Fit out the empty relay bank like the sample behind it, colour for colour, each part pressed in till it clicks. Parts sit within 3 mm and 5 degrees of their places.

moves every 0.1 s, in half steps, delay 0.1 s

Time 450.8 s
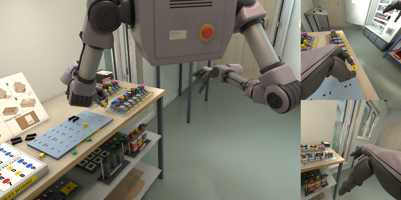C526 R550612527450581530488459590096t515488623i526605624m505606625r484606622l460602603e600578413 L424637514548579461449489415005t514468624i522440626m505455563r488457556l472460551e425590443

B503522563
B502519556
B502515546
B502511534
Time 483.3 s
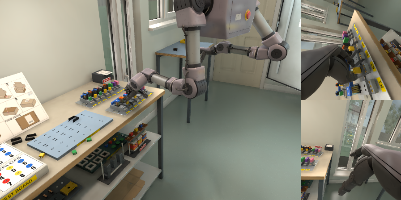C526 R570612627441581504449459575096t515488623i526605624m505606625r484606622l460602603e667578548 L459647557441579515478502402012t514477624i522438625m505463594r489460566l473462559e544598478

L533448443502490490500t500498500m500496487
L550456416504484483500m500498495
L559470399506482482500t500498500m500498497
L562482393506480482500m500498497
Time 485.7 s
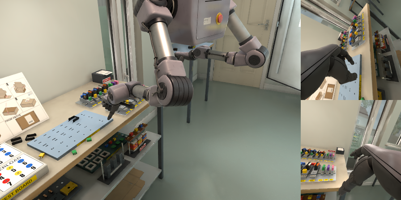C526 R527612598441581504448459575096t515488623i526605624m505606625r484606622l460602603e627578522 L440639490458590508505512401015t515475624i522433625m505457574r489460566l473462559e515571407

B511553500
B510546500
B507536500
B505526500
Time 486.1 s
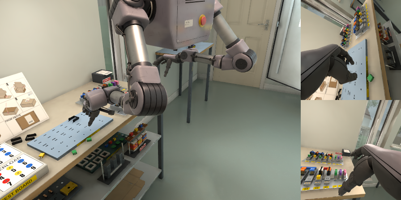C526 R507612585441581504448458575096t515488623i526605624m505606625r484606622l460602603e605578507 L420638476458590509505512401015t515475624i522433625m505457574r489460566l473462559e492571392

B503514500
hold
hold
hold
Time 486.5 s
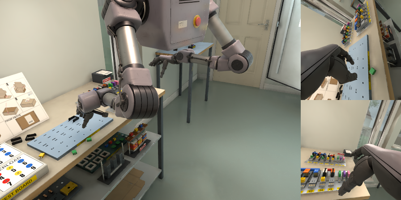C526 R505612583441581504448458575096t515488623i526605624m505606625r484606622l460602603e602578505 L418639475458590509505512401015t515475624i522433625m505457574r489460566l473462559e489571390

hold
hold
hold
L500518500
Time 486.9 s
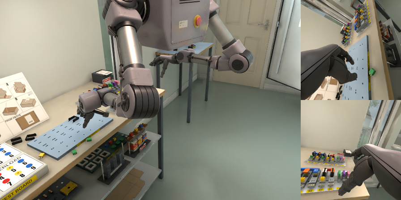C526 R504612583441581504448459575096t515488623i526605624m505606625r484606622l460602603e602578505 L418639475458590509505512401015t515475624i522433625m505457574r489460566l473462559e489571390

L500538500
L500566500
L500582500500502500500
L500574500
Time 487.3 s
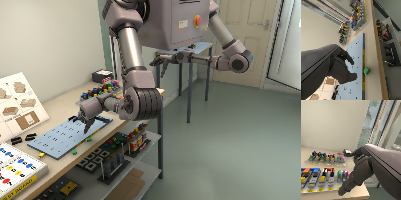C526 R504612583441581504448459575096t515488623i526605624m505606625r484606622l460602603e602578505 L418651475458590509505512401015t515475624i522433625m505457574r489460566l473462559e491576396

L500558500
L500538500
L500524500
L500512500
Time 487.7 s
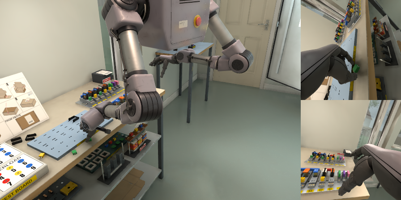C526 R504612583441581504448458575096t515488623i526605624m505606625r484606622l460602603e602578505 L418660475458590509504512401015t515475624i522433625m505457574r489460566l473462559e491580400

hold
L500502500
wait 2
Lt501497500i500503500
L500500500t501496500i500504500
Lt501495500i500504500
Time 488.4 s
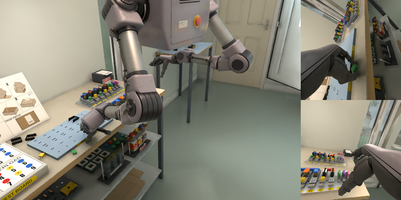C526 R504612583441581504448459575096t515488623i526605624m505606625r484606622l460602603e602578505 L418661475458590509504511401013t514474624i522434625m505457574r489460566l473462559e491580401

Lt500496500i499504500
Lt500496500i500504500
Lt500496500i499505500
Lt501497499i500503499
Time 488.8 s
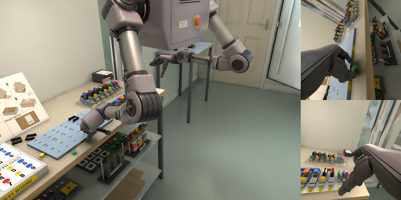C526 R504612583441581504448459575096t515488623i526605624m505606625r484606622l460602603e602578505 L418661475458590509504512401007t515470625i522438626m505457574r489460566l473462559e491580401

Lt501493498i499507497m500500497r500500498l500500498
Lt502488496i499511495r500500497
Li499511496m500500497l500500497
Lt502487496m500500497r500500497
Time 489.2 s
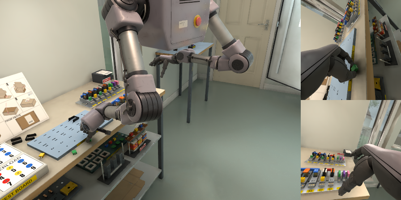C526 R504612583441581504448459575096t515488623i526605624m505606625r484606622l460602603e602578505 L418661475458590509504512401005t514468624i522440625m505457572r489460564l473462557e491580401

Lm500500497r500500497l500500498
Lt503488497i499511497m500500497l500500498
Lm500500497r500500497l500500498
hold
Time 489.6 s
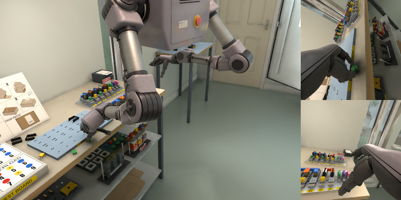C526 R504612583441581504448459575096t515488623i526605624m505606625r484606622l460602603e602578505 L418661475458590509504512401005t513468624i522440625m505456568r489460560l473462555e491580401

Li499511496m500500497r500499497l500499498
L500492500
L500478500
L500466513500510500500m500499498r500499499l500499498
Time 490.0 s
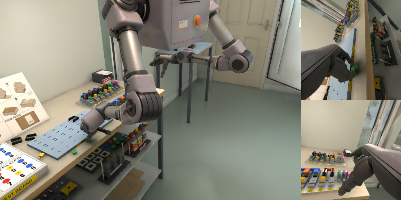C526 R504612583441581504448459575096t515488623i526605624m505606625r484606622l460602603e602578505 L418659475458590509504512401005t514468624i522441625m505456565r488459557l473461553e491579400

L503460534500528500500
L505462556500546500500
L507474567500558500500
L508486574499564498500
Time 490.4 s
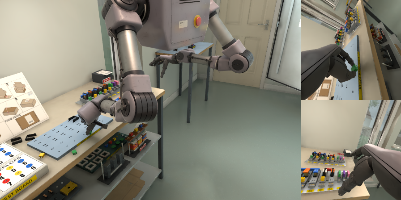C526 R504612583441581504448459575096t515488623i526605624m505606625r484606622l460602603e602578505 L419652483461590518481511402005t514468624i522441625m505455563r488458556l472461551e483581399

L506494579500566497500
L505504577500564497500
L505514571502560499500
L506522557502546499500
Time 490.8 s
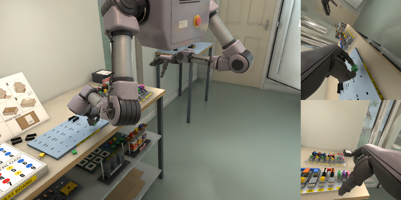C526 R504612583441581504448458575096t515488623i526605624m505606625r484606622l460602603e601578505 L420651497471591531445511417005t514468624i522441625m505455563r488458556l472461551e473588408

L504526530500524497500
L502524509t504488496r500499499l500499500
L499516498
L500508500
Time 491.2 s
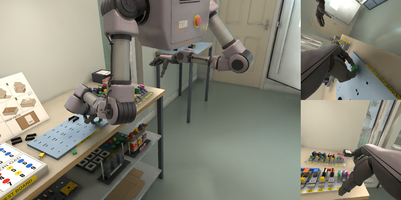C526 R504612583441581504448458575096t515488623i526605624m505606625r484606622l460602603e602578505 L422656505479591537429512431005t514468624i522441625m505455563r488457556l472460551e470594420

L500502500
hold
hold
hold
hold
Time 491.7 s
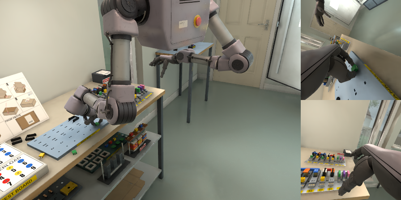C526 R504612583441581504448459575096t515488623i526605624m505606625r484606622l460602603e602578505 L422657505479591537429512431005t514468624i522441625m505455563r488457555l472460551e470594420

hold
hold
L501500502
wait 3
Lt503491498i499508497
Lt501497499i500503499
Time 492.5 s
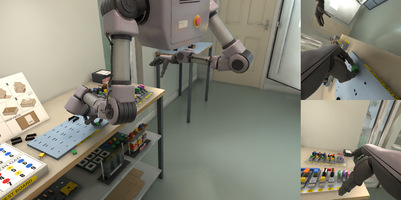C526 R504612583441581504448459575096t515488623i526605624m505606625r484606622l460602603e602578505 L422657505479591537429512431005t514468624i522440625m505455563r488457555l472460551e470594421

Lt500501500i500499500
hold
hold
Lt500501500i500499500
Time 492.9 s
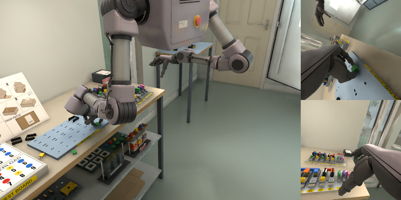C526 R504612583441581504448459575096t515488623i526605624m505606625r484606622l460602603e602578505 L422657505479591537429512431008t514470624i522439625m505455563r488457555l472460551e470594421

Lt500503500i500497500
Lt501506500i501493500m500501503r500501503l500501502
Lt501504500i501495500m500500506r500503506l501502505
Lm500500506r500503506l501503506
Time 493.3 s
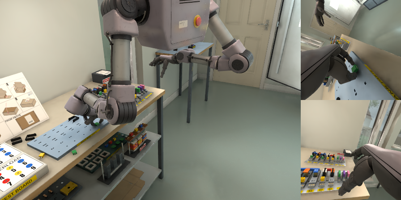C526 R504612583441581504448459575096t515488623i526605624m505606625r484606622l460602603e602578505 L422657505479591537429512431015t514475624i522433625m505456566r488458558l473461553e470594421

Lm500500506r500502506l500502505
Lm500501505r500500505l500500504
L500496500
L500482500501498502500m500500502
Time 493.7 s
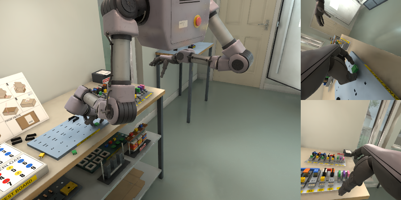C526 R504612583441581504448459575096t515488623i526605624m505606625r484606622l460602603e602578505 L422657505479591537429512431015t515475624i522433625m505457573r489460565l473462559e470594421

L502468499504494505500r500500501
L506466498516480516500m500500501
L509470495526466528500
L513480494533458533500
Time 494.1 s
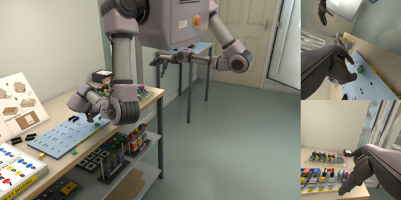C526 R504612583441581504448459575096t515488623i526605624m505606625r484606622l460602603e602578505 L422650505465584541437512423015t515475624i522433625m505457574r489460566l473462559e478591414

L512490495533456533500
L510500497530460530500
L507506496525466526500
L505508496515478518500
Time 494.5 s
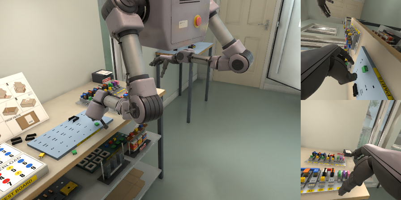C526 R504612583441581504448459575096t515488623i526605624m505606625r484606622l460602603e602578505 L423648504440567544455518412015t515475624i522432625m505457574r489460566l473462559e492587411

L502506499506490508500
hold
hold
L500500500500500500500
hold
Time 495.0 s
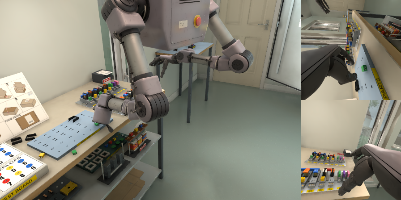C526 R504612583441581504448459575096t515488623i526605624m505606625r484606622l460602603e602578505 L423649504434562543461520410015t515475624i522432625m505457574r489460566l473462559e497586412

L500502500500502500500
L499506498500516500500
L496514498500530500500
L493526495500534500500
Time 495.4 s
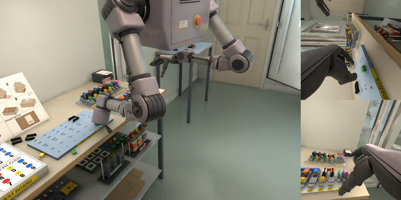C526 R504612583441581504448459575096t515488623i526605624m505606625r484606622l460602603e602578505 L423651504438562549452519415015t515475624i522432625m505457574r489460566l473462559e490586409

L493536498500528500500
L497534500502516499500
L500526500
L502514499500502500500
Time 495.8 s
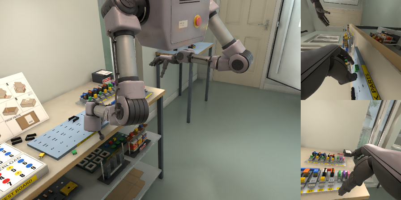C526 R504612583441581504448458575096t515488623i526605624m505606625r484606622l460602603e602578505 L422657504445561557441520422015t515475624i522432625m505457574r489460566l473462559e481587408

L500508500
L500504500
L500502500t502500501
Lt502501501
Lt503501501
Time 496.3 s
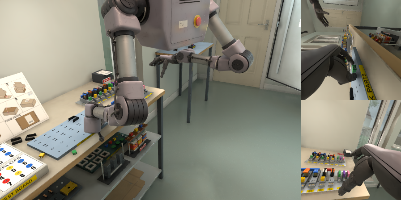C526 R504612583441581504448459575096t515488623i526605624m505606625r484606622l460602603e602578505 L423658504445561557440520422015t513474624i522432625m505457574r489460566l473462559e480588408

Lt502499500i500501500
Lt502495500i500505500
hold
Lt502495500i500505500
Lt501496500i499505500
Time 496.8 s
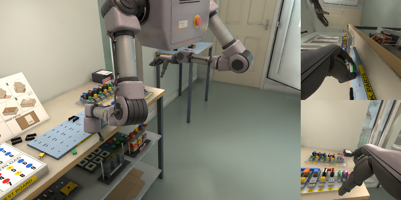C526 R504612583441581504448459575096t515488623i526605624m505606625r484606622l460602603e602578505 L422658504445561557440520422008t514470624i522437626m505457574r489460566l473462559e480588408

Lt501496500i499505500
Lt501498500i500503500
Lt502494498i500506497m500500499r500500499
Lt502488496i499512495m500500497r500500497l500500498
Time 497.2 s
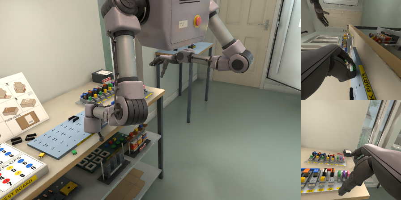C526 R504612583441581504448458575096t515488623i526605624m505606625r484606622l460602603e602578505 L423658504445561557440520422005t514469624i522440626m505457574r489460566l473462559e480588408

Lt503483494i499516493
L500500500t502489497i499511496m500500497r500500497l500500497
Lt502494499i499507498m500500497r500500497
Lm500500497l500500498
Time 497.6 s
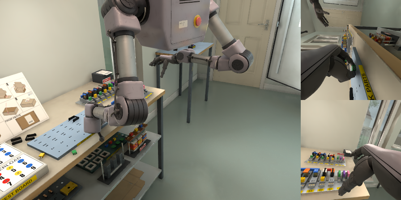C526 R504612583441581504448459575096t515488623i526605624m505606625r484606622l460602603e602578505 L423658504445561557440520422004t513468624i522440625m505457570r489460562l473462556e480588408

Lm500500497r500500497l500500498
Lt502493498m500500497l500500498
Li499506498m500500497r500499497l500499498
L500498500
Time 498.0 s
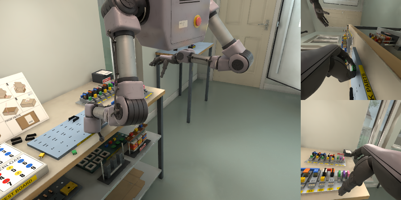C526 R504612583441581504448459575096t515488623i526605624m505606625r484606622l460602603e602578505 L423658504445561557440520422005t514468624i522440625m505457566r488459559l473462554e480588408

L500484500m500499498l500499498
L497470500497500497500r500499499
L492468496491498486500
L483470496484496477500
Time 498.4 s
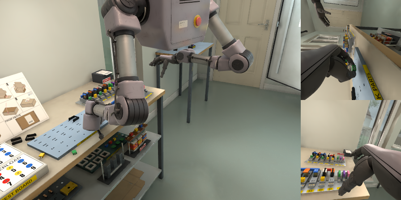C526 R504612583441581504448459575096t515488623i526605624m505606625r484606622l460602603e602578505 L422653503448565555441520421005t514468624i522440625m505456564r488458557l472461552e480587407

L476478494476496468500
L470482492471494462500t502493498i499508497m500500499l500499499
L464486488466492456500i500507498r500499499
L461488488463492453500
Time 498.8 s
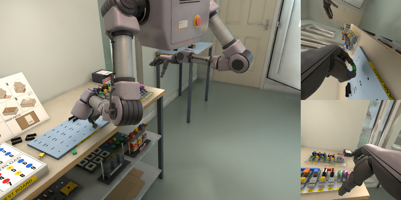C526 R504612583441581504448458575096t515488623i526605624m505606625r484606622l460602603e602578505 L417650501466586539449518416005t514468624i522441625m505456563r488458557l472460551e473588408

L458490488460492450500
L458492488459490448500
L458496488461490447500
L458500488461492447500t502491498i499510497
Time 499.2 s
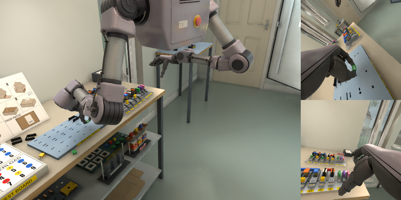C526 R504612583441581504448458575096t515488623i526605624m505606625r484606622l460602603e602578505 L410649497500599510460509409005t514468624i522440625m505456563r488457556l472460551e455591416

L458502488462492448500t501493498i499508497m500499499
L458504488459492448500t502493498m500499500
L458508488459492448500t502491498i499509497
L461512488463494450500t502488497i499510496
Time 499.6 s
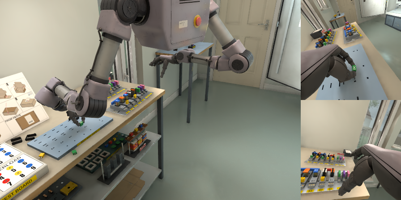C526 R504612583441581504448458575096t515488623i526605624m505606625r484606622l460602603e602578505 L403650494532594487467498406005t514468624i522441625m505455563r488457556l472460551e442591428

L471518490471496462500t502487496i499512496
L482522494481498477500t503486496i499514495
L495520497491498489500t504484495i499515494m500500499
L500512500t504487496i499513495
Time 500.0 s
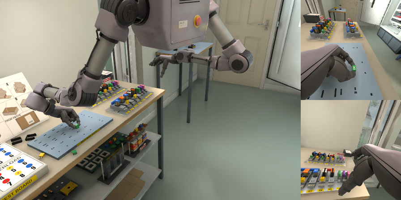C526 R504612583441581504448458575096t515488623i526605624m505606625r484606622l460602603e602578505 L399653491554579473468489406004t513467624i522441625m505455563r488457556l472460551e430589446

Lt503492498i499508497
Lt503494499i499506498
Lm500500501
hold
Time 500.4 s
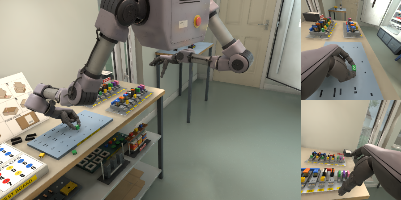C526 R504612583441581504448459575096t515488623i526605624m505606625r484606622l460602603e602578505 L399654491555579472468489406006t514468624i522440625m505455562r488457556l472460551e430589448

Lt502493498
hold
hold
L500504500
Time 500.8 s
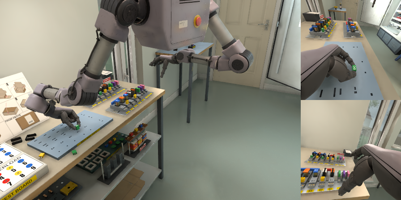C526 R504612583441581504448459575096t515488623i526605624m505606625r484606622l460602603e602578505 L399654491555579472468489406006t514468624i522440625m505455563r488457556l472460551e430589448

L500508500500500503500
L500508500
L502506499501500502500
L500506500
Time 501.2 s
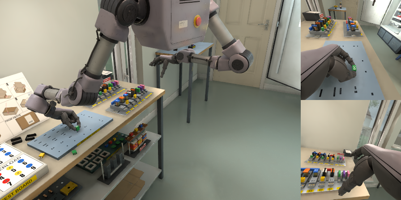C526 R504612583441581504448459575096t515488623i526605624m505606625r484606622l460602603e602578505 L399655491554580472469488406006t514468624i522440625m505455563r488457556l472460551e430590448

L500508500
L501510502
L501508502
hold
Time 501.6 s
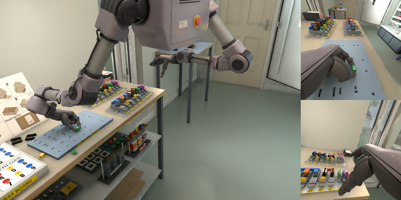C526 R504612583441581504448459575096t515488623i526605624m505606625r484606622l460602603e602578505 L399657491554580473469489406006t514468624i522440625m505455563r488457556l472460551e430590449

hold
hold
Lt501497499i500503499
Lt500499500i500501500
Lt500501500i500499500
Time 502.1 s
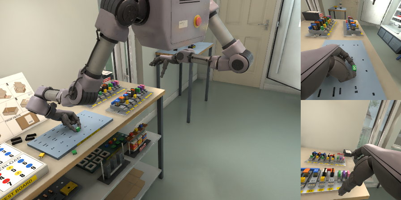C526 R504612583441581504448459575096t515488623i526605624m505606625r484606622l460602603e602578505 L399657492554580473469489406007t514469624i522440626m505455563r488457556l472460551e430590449

hold
Lt500501500i500499500
Lt500501500i500499500
Lt500505500i500495500
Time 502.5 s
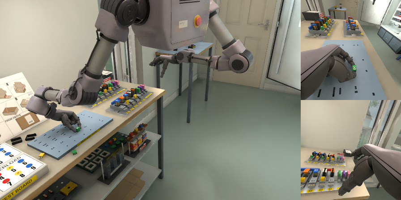C526 R504612583441581504448459575096t515488623i526605624m505606625r484606622l460602603e602578505 L399657492554580473469489406009t514470624i522438626m505455563r488457556l472460551e430590449

Lt501507500i501493500m500501505r500502504l500501504
Lt501505500m500502507r500503506l501503505
Lm500502508r500503507l501502506
Lm500500506r500501506l500501504
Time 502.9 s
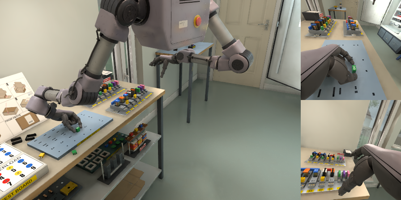C526 R504612583441581504448459575096t515488623i526605624m505606625r484606622l460602603e602578505 L399657492554580473469489406017t515476624i522432626m505457570r489460562l473462556e430590449

Li500499500l500500503
Ll500500502
Lm500500501r500500501
L502498499505500509500
L503496497513500525500
